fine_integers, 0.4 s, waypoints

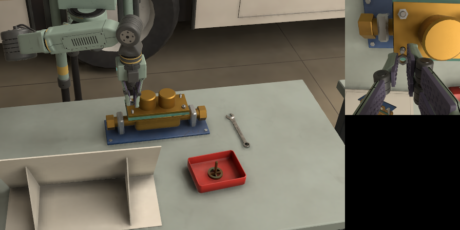R 595 170 154, 0 0 -100, -18 98 0, 11. Base. Camera 1814 242 1130, -76 3 -65, 2 100 3
59459,16991,15389,2892,-31267,-32,1118,0,0,0

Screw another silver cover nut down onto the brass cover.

59512,16911,13067,2770,-31326,5,766,-8,-22,-1
